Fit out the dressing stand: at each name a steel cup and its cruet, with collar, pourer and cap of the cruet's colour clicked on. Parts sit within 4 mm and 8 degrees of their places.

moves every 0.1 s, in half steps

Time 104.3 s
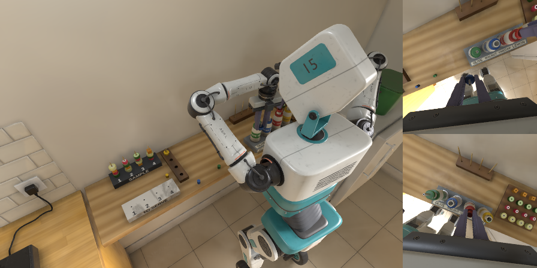C544 R592687483490599510568500573015e674626471 L559685442500600500596500530028e492621407

R499510504
R499512502
R500510500
R500506500
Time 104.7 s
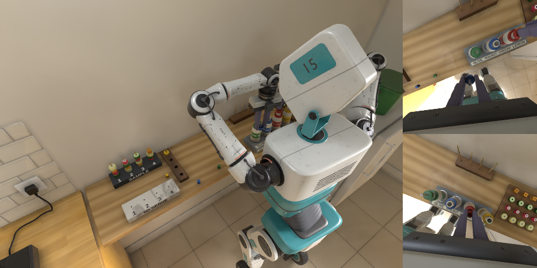C544 R592690483490599510568500573015e674627472 L559685442500600500596500530028e492621407

hold
hold
R500502500500498500519
hold
R500502500500500500500
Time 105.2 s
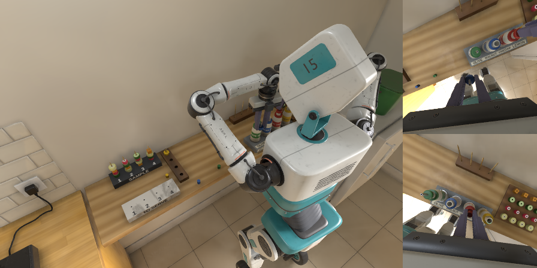C544 R592690483490599510568500574015e674627472 L559685442500600500596500530028e492621407

hold
hold
hold
R500496500
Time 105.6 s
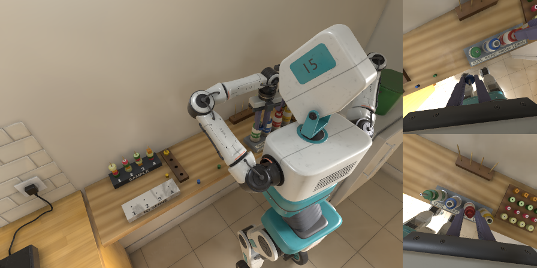C544 R592690483490599510568500574034e674627472 L559685442500600500596500530028e492621407

R503478500
R510460500 L502500504
R536462504 L512498517
R562478507 L523498538
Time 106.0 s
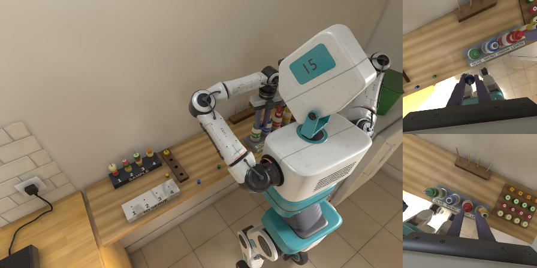C544 R598683484490599510568500574034e677627470 L561685445500600500596500530028e494621409

R582504511e569530474 L537498559
R592524514e577546470 L544498575
R586530512e571552471 L549500582
R573528509 L551504583
